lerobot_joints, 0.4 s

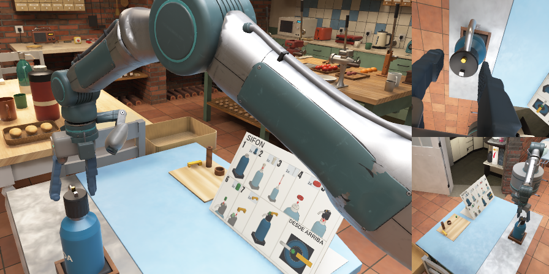R joints 65 55 63 1 62 -161, 329 -644 1063, 1 1 -100, -100 -9 -1, 64. Torso joints 332. Base. Camera 359 76 1496, -38 -83 -40, -91 41 3
{"j1.pos": 65.3, "j2.pos": 55.5, "j3.pos": 62.6, "j4.pos": 0.5, "j5.pos": 61.8, "j6.pos": -160.8, "grip.pos": 71, "t1.pos": 332.0, "forward.pos": 0.0, "left.pos": 0.0, "turn_left.pos": 0.0}

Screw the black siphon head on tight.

{"j1.pos": 65.1, "j2.pos": 57.6, "j3.pos": 62.3, "j4.pos": 0.5, "j5.pos": 59.7, "j6.pos": -166.4, "grip.pos": 48, "t1.pos": 332.0, "forward.pos": 0.2, "left.pos": 0.0, "turn_left.pos": 0.0}
